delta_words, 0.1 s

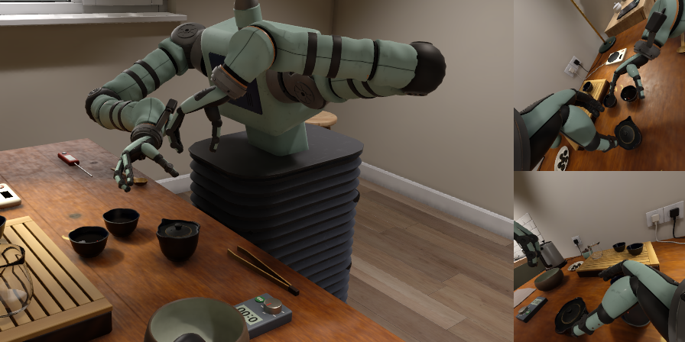R -179 404 1021, 57 43 -70, -78 0 -63, 81, tips 13 -10 103, 17 86 105, 4 90 106. L -91 320 973, 0 100 0, 99 0 11, 45, tips 12 -10 105, 20 -68 105, 6 -68 105. Camera 1276, 2 35 94, 100 -5 0

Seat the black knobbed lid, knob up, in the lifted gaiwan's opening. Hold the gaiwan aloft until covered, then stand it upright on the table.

done
